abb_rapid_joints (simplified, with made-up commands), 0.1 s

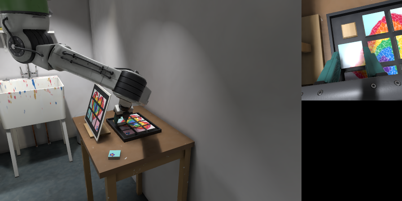R joints 73 73 -118 100 -91 41 -41, 745 -18 47, 23 47 -85, 90 -45 -1, 49. Torso joints 502. Base. Camera -35 -734 525, 79 52 -32, 55 -84 1
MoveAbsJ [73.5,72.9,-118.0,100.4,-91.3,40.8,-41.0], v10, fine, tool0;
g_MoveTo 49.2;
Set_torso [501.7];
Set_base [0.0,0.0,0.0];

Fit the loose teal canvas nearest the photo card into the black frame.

MoveAbsJ [73.5,71.8,-118.8,99.2,-91.8,40.0,-41.7], v80, fine, tool0;
g_MoveTo 39.5;
Set_base [0.3,0.1,0.0];
